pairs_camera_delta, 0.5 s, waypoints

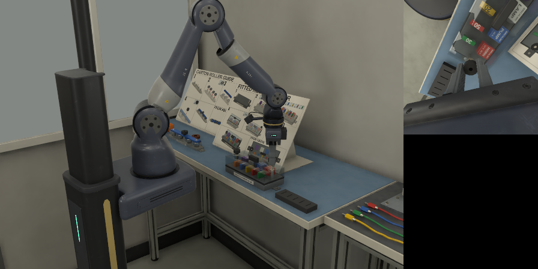R 240 85 1388, 2 94 33, 12 -33 94, 24. Base. Camera 636, -3 -95 -32

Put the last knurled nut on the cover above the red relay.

position x=+1 y=+12 z=+1 rotation rx=-0.5 ry=+0.2 rz=-0.4 grip=-23 | base forward=+0 left=+0 turn_left=+0.0
